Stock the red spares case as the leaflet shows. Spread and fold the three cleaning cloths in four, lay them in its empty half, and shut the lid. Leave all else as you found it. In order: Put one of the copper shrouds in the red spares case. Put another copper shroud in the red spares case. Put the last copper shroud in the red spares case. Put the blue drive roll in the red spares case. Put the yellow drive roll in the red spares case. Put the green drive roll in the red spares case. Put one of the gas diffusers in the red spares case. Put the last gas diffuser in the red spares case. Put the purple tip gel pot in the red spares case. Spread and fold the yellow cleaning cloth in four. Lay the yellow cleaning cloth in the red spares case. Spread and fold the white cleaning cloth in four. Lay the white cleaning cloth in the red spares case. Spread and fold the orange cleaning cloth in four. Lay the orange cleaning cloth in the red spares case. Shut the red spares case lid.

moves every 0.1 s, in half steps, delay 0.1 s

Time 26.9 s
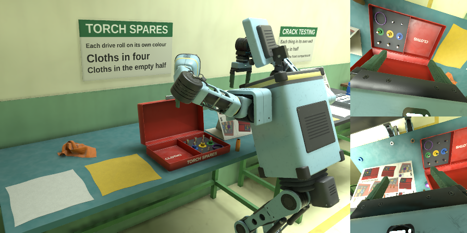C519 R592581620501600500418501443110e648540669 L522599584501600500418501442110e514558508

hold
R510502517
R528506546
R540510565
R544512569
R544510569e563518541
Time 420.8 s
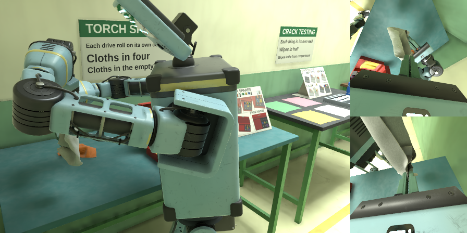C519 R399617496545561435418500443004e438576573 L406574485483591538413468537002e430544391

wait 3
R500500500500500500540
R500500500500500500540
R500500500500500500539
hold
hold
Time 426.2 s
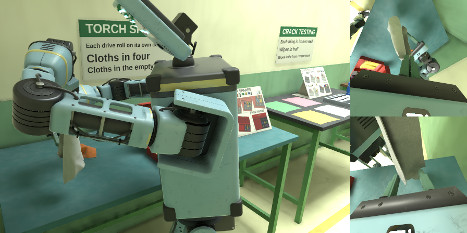C519 R403622498551561439423500436050e439579573 L406574485483591538413468537002e430544391

hold
hold
hold
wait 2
R500498500500500500492
hold
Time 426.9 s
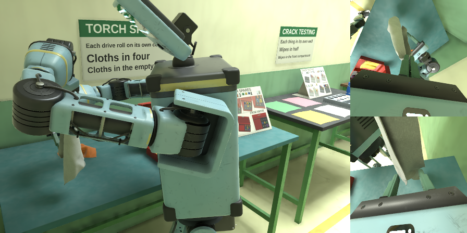C519 R403622498551561439423500436050e439579573 L406574485483591538413468537002e430544391

hold
hold
hold
hold
R500500500500500500492
R500500500500500500492
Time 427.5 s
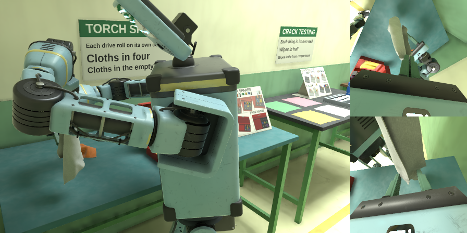C519 R403622498551561439423500436042e439578573 L406574485483591538413468537002e430544391

R500500500500500500492
R500500500500500500492
R500500500500500500492
R500500500500500500492
R500500500500500500492
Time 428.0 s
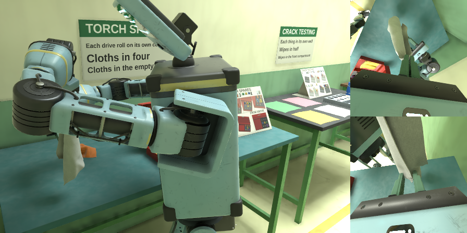C519 R403622498551561439423500436018e439578573 L406574485483591538413468537002e430544391

R500500500500500500492
R500500500500500500494
R500500500500500500496
R500500500500500500497
R500500500500500500497
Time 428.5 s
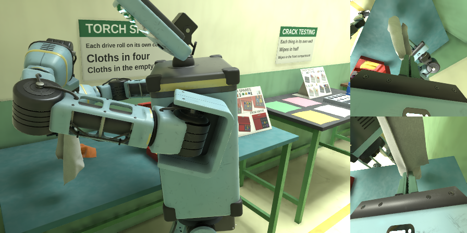C519 R403622498551561439423500436002e439578573 L406574485483591538413468537002e430544391

hold
hold
hold
hold
hold
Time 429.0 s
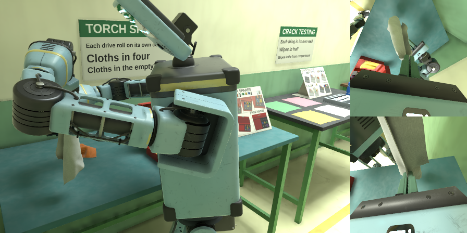C519 R403622498551561439423500436002e439578573 L406574485483591538413468537002e430544391

hold
hold
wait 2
R488494518509498506500 L499508494498500500500
R475486537516498512500 L498516489496498499500
R467482543517498514500 L497518485495498497500
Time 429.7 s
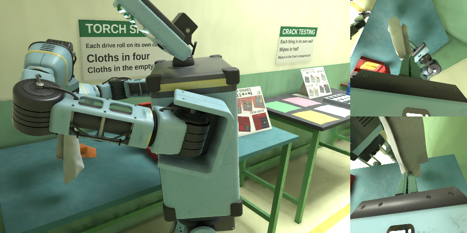C519 R402621499550563441424500435002e439577573 L406575484483591537413468537002e430545391

R465484541515498514500 L497518485495498497500
R463482534515498514500 L497518487495496497500
R460476529517498514500 L499518487495496497500
R459472525517498514500e488458481 L499520487495498497500
R458468521515498514500 L497520485495498497500
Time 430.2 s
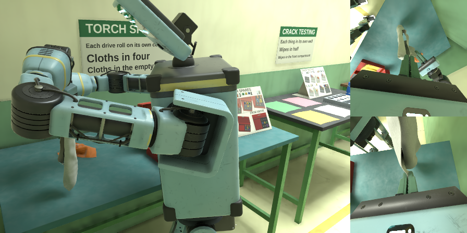C519 R391615510541579454425500434002e437569572 L405580480485594532410473536002e430546390

R460464513515498514500 L497518485495498497500
R459462507517498514500 L497518485495496497500
R461456501517498514500 L497518487495496497500
R462454495515498514500 L497518487495498497500
R464454489515498514500 L497520485495498497500
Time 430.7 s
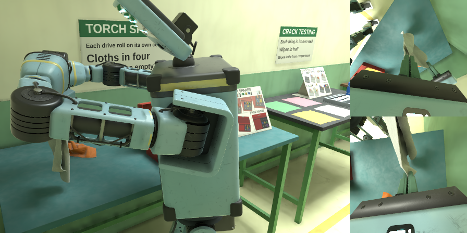C519 R380604513531589467426500433002e434559564 L405585477487596527409478534002e430548389

R465452483515498514500 L497518485495496497500
R471450477515498514500 L497518485495496497500
R475454475515500514500 L497518487497498497500
R485470484510500511500 L500512492499500498500
R495490495 L500504498499500498500
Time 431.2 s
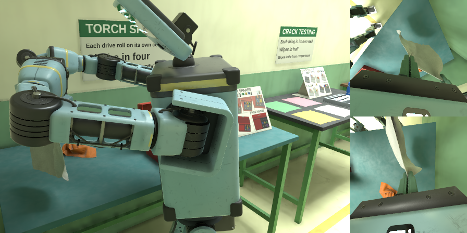C519 R372592507519596480427501432002e431549551 L404590473489597523407482533002e430549388

hold
hold
hold
hold
hold
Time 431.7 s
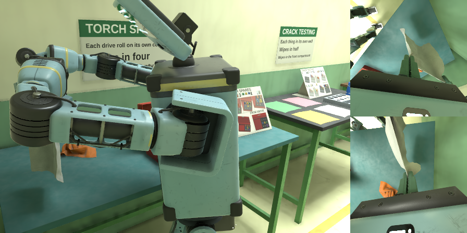C519 R372592507518596481427500432002e431548550 L404590473490597522407483533002e430550388

hold
hold
hold
hold
hold
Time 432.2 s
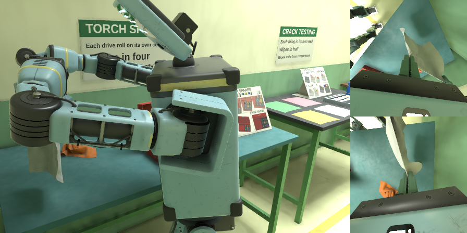C519 R372592507519596481427500432002e431548550 L404590473490597522407483533002e430550388

hold
hold
hold
hold
hold
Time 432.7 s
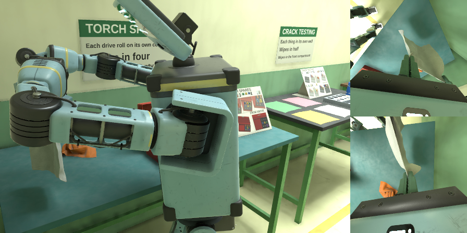C519 R372592507519596481427500432002e431548550 L404590473490597522407483533002e430550388

hold
hold
hold
hold
hold
